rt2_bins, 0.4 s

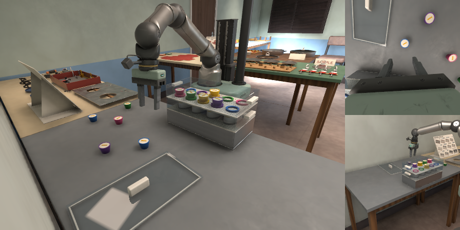R 678 169 163, 11 2 -99, 21 -98 0, 55. Base. Camera 1042 649 405, -64 -64 -43, -69 72 -4

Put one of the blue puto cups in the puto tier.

0 155 125 61 129 124 134 128 128 128 128
